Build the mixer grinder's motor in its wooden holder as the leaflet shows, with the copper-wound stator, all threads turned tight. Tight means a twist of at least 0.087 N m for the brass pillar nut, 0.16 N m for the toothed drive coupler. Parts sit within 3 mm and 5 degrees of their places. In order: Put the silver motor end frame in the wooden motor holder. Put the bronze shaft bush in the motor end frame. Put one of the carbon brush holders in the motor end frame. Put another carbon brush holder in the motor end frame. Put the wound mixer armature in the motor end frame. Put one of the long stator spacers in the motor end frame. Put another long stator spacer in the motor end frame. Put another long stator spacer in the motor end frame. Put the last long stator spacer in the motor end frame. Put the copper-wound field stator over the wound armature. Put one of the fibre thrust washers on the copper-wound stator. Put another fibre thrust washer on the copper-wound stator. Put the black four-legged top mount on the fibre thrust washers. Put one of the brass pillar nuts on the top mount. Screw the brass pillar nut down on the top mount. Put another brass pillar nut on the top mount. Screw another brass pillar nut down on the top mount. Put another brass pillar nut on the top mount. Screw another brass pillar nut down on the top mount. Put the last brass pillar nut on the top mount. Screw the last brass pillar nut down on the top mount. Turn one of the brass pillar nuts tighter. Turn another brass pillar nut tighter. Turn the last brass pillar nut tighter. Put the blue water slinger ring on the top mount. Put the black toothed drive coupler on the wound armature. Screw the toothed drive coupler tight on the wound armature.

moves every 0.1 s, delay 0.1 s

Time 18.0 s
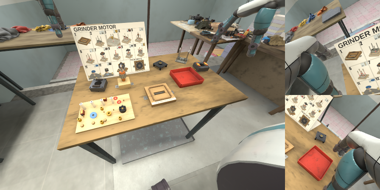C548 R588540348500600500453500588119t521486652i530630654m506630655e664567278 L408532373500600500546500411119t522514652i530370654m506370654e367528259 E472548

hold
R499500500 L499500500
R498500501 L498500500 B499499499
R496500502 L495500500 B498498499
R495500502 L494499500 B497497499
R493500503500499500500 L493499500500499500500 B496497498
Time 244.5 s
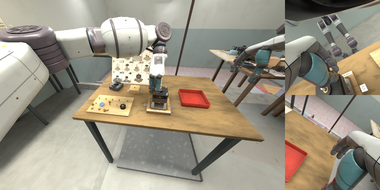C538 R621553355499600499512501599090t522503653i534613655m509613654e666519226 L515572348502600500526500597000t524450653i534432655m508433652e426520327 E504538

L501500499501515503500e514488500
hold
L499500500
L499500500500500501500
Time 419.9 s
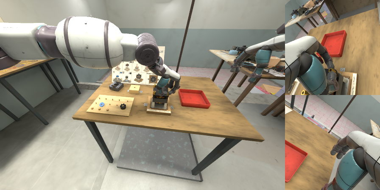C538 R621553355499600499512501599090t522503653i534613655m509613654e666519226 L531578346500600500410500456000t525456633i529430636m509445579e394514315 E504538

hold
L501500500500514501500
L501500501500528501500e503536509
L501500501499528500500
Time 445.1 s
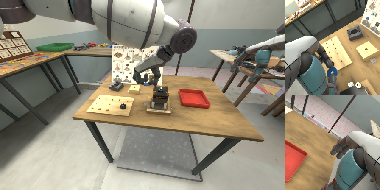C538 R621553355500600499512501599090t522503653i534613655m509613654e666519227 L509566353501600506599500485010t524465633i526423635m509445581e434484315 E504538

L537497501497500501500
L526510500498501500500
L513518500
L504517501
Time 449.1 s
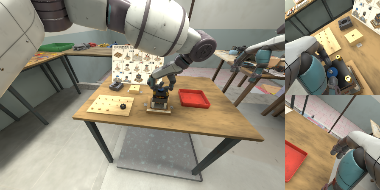C538 R621553354499600499512501599090t522503653i534613655m509613654e666519226 L524576353505600507599497485019t524469633i525414635m509446592e444490319 E504538

L500485500
L500480500
L500482500
L500488499
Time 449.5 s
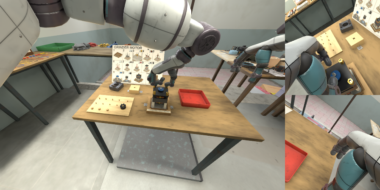C538 R621553355499600499512501599090t522503653i534613655m509613654e666519227 L524569353505600507599496485019t524469633i525414635m509446592e443487317 E504538

L500495500
hold
hold
hold
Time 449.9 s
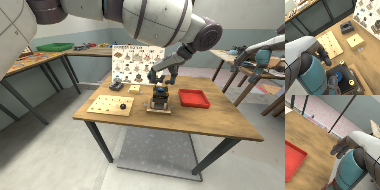C538 R621553354499600499512501599090t522503653i534613655m509613654e666519226 L524567353505600507599496485019t524469633i525414635m509446592e443486317 E504538

hold
Lt500503505i500495507m499500506
Lt500514515i501482517m498498525
Lt501528520i505466519m498473551
Lt501537514i507464510m500434554
Lt499531504i506479502m502435536
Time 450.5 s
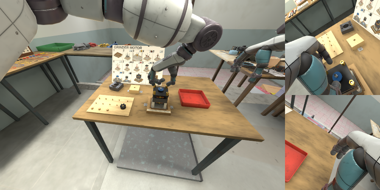C538 R621553354499600499512501599090t522503653i534613655m509613654e666519227 L524567353505600507599496485058t525489652i527387655m507435632e443486317 E504538

Lt497517498i504493499m502452512
Lt497507498i503496499m501478500
hold
Lt499501500
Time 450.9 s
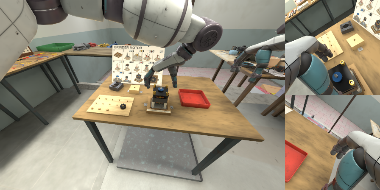C538 R621553354499600499512501599090t522503653i534613655m509613654e666519227 L524567353505600507599496485119t522513652i533372654m509373655e443486317 E504538

Li500499500m500498500
hold
L500499500t500498500i500506501m500502500
L500492500t500495501i500510501m500507500
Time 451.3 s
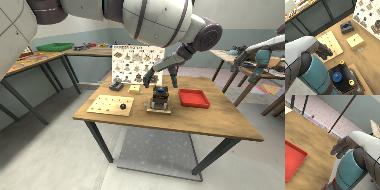C538 R621553354499600499512501599090t522503653i534613655m509613654e666519226 L524567353505600507599497485119t522513652i534372654m509370654e443486317 E504538

L497485500t500493501i500511501m500510500
L488482499500501500500t500491501i500510500m500511500e487488493
L477485498500503500500t500489500i500510500m500511500e477488492
L462495497499504501500t499489500i500511500m500511500e463493493
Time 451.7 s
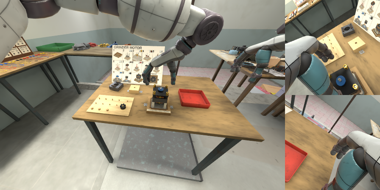C538 R621553354499600499512501599090t522503653i534613655m509613654e666519227 L519561353505600507598497483098t522503653i534386655m509383654e437482315 E504538

L451506496499505501500t499489500i500511500m500511500e454500494
L446512496498506502500t500489500i500511500m500511500e449503493
L445514496498507502500t500489500i500511500m500511500e449505491
L446515495498507502500t500489500i500511500m500511500e449506489
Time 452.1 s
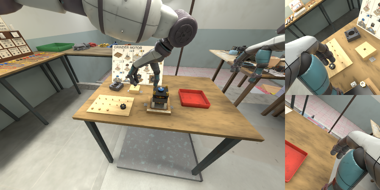C538 R621553354499600499512501599090t522503653i534613655m509613654e666519226 L497565351503600504597498474071t521489653i534400655m509397654e417483311 E504538

L447517495498507502500t500489500i500505500m500511500e450509488
L451524496498507502500t500490500i500505500m500505500e455513489
L457532497498507502500t500492500i500504500m500505500e462517492
L469541497498506502500t500498500m500503500e475521499
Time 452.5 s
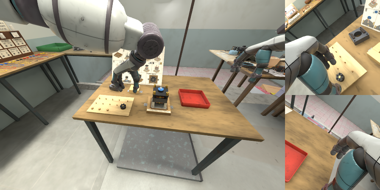C538 R621553354499600499512501599090t522503653i534613655m509613654e666519227 L476575349501600501593499464050t521477653i534407655m509406654e398488307 E504538

L481544498499504501500t500498500e486521504
L491536499500502501500t500498500i500502500e496516506
L497523500500501501500t500499500i500500499
L500510500t500499500i500501500m500501500
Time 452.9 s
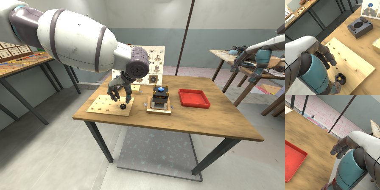C538 R621553354499600499512501599090t522503653i534613655m509613654e666519226 L471589349500600500592500460045t521475653i534410655m509409654e394495309 E504538

Li500499500
L500500500
hold
L500501500
L500505500
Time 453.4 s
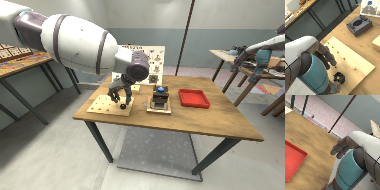C538 R621553354499600499512501599090t522503653i534613655m509613654e666519226 L471591349500600500592500460045t521475653i534409655m509410654e394496309 E504538

L500510499
L500516499
L501520500
L501518500e504507505
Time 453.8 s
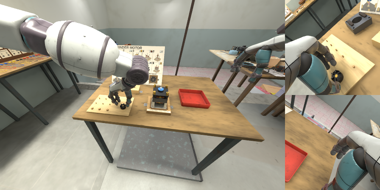C538 R621553354499600499512501599090t522503653i534613655m509613654e666519227 L471597349499600500592501460045t521475653i534409655m509410654e395500311 E504538

L500512500
L500505500
hold
hold
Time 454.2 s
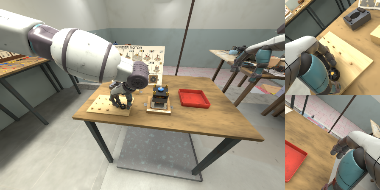C538 R621553354499600499512501599090t522503653i534613655m509613654e666519227 L471600349500600500592500460045t521475653i534409655m509410654e396500312 E504538

Lt500497500i500503500m501503500
Lt500495500i500505500m501505500
hold
Lt500495500i500505500m500505500
Lt500496500i500505500m500505500
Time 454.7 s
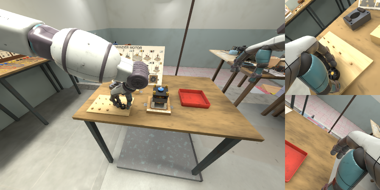C538 R621553354499600499512501599090t522503653i534613655m509613654e666519227 L471600349500600500592500460037t521471653i534414655m509414654e395501312 E504538

Lt500496500i500505500m500505500
Lt500495500i500505500m500505500
Lt500495500i500505500m500505500
Lt500499500i500505500m500505500
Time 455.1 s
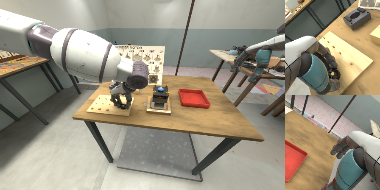C538 R621553354499600499512501599090t522503653i534613655m509613654e666519227 L471599349500600500592500460029t521469654i534419655m509420655e395501312 E504538

Lt500496499i500501499m500501499
Lt500492498i499502499m499501499
Lt501488497i499503498m499502498
hold
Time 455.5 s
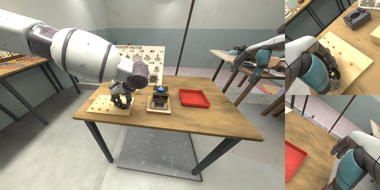C538 R621553354499600499512501599090t522503653i534613655m509613654e666519227 L471600349500600500592500460027t521467653i534420654m509420654e395501312 E504538

Li499505499m500505499
Lm500505499
hold
hold
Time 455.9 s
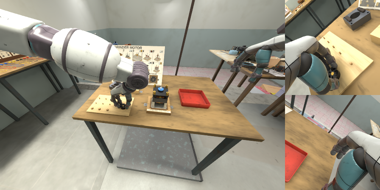C538 R621553354499600499512501599090t522503653i534613655m509613654e666519227 L471600349500600500592500460026t521467653i533420655m509421655e395501312 E504538

L500494500
L501485500
L505471501
L511460501e505478493
L523457502e516476497
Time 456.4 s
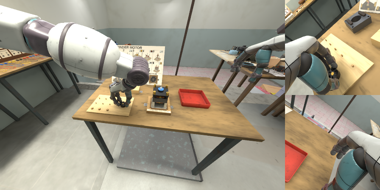C538 R621553354499600499512501599090t522503653i534613655m509613654e666519226 L472591349500600500592500460026t521467653i533420655m509421655e396495309 E504538

L534461503e528478502
L542468504499501500500e536483506
L546472505e541486508
L547474505e542488508
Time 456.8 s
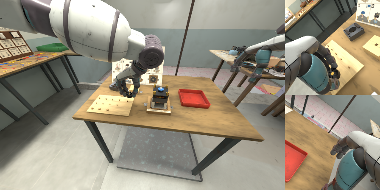C538 R621553354499600499512501599090t522503653i534613655m509613654e666519227 L487575350500600500591500460026t521467653i533420655m509421655e410487311 E504538

L547474505e542488506
L547474504e542489504
L547474504e542490503
L545475504e541490501
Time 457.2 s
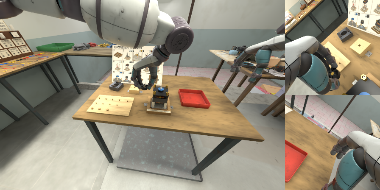C538 R621553354500600499512501599090t522503653i534613655m509613654e666519227 L507564352500600500591500460026t521467653i533420655m509421655e428483314 E504538

L542480504
L532494503
L522508502
L511516502
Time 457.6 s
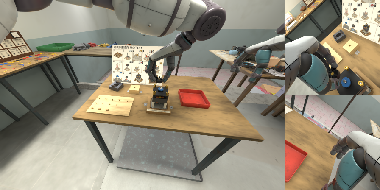C538 R621553355499600499512501599090t522503653i534613655m509613654e666519227 L523559353499600499591500459026t521467653i533420655m509421655e441482315 E504538

L503516501
L499511500
L499503499501501500500
hold
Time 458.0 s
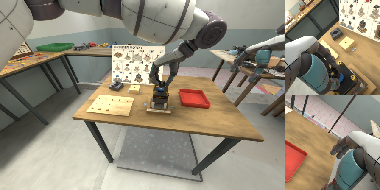C538 R621553354499600499512501599090t522503653i534613655m509613654e666519226 L525564354500600500591500459026t521467653i533420655m509421655e442485316 E504538

hold
L500503501
L500506502
L499507502
